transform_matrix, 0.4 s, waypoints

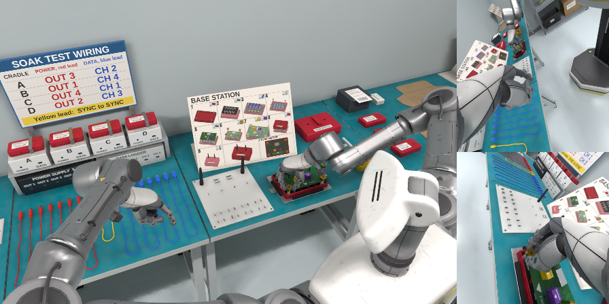R 551 -217 54, -1 -1 -100, 79 62 -2, 13, tips 16 35 134, 26 65 136, 7 65 136, -12 46 60. L 512 321 231, 0 14 -99, -6 99 14, 0, tips 27 -85 102, 31 -119 131, 6 -44 70, -11 -41 63. Base. Camera -113 455 998, 65 -40 -65, -54 -84 -1
right matrix: -0.618 0.786 -0.013 0.551 0.786 0.617 -0.014 -0.217 -0.003 -0.019 -1.000 0.054; gripper: 0.013; thumb: 0.016 0.035 0.134; index: 0.026 0.065 0.136; middle: 0.007 0.065 0.136; ring: -0.012 0.046 0.060
left matrix: -0.998 -0.065 0.001 0.512 -0.064 0.988 0.144 0.321 -0.011 0.143 -0.990 0.231; gripper: 0.000; thumb: 0.027 -0.085 0.102; index: 0.031 -0.119 0.131; middle: 0.006 -0.044 0.070; ring: -0.011 -0.041 0.063
base: 0.000 0.000 0.000

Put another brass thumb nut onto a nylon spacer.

right matrix: 0.214 0.977 -0.002 0.551 0.977 -0.214 0.000 -0.217 0.000 -0.002 -1.000 0.052; gripper: 0.000; thumb: 0.015 0.049 0.130; index: 0.024 0.055 0.133; middle: 0.007 0.057 0.133
left matrix: -0.998 -0.065 0.001 0.512 -0.064 0.988 0.143 0.321 -0.011 0.143 -0.990 0.231; thumb: 0.027 -0.085 0.103; middle: 0.006 -0.043 0.070; ring: -0.010 -0.040 0.064
